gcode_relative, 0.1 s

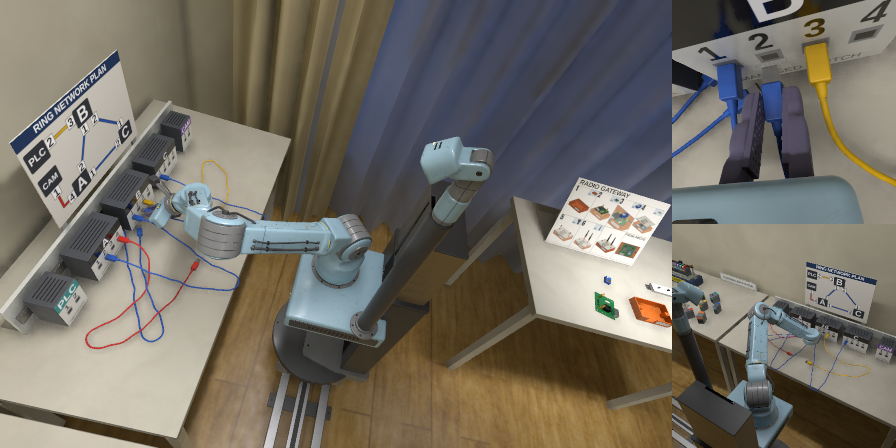R 688 -17 69, 80 -1 -60, -3 -100 -1, 15. Base. Camera 195 689 1105, -8 -63 -77, -96 -15 22

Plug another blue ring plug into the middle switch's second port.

G91 G1 X3.0 Y-0.6 Z0.1 A0.0 B0.0 C0.5 S0.0
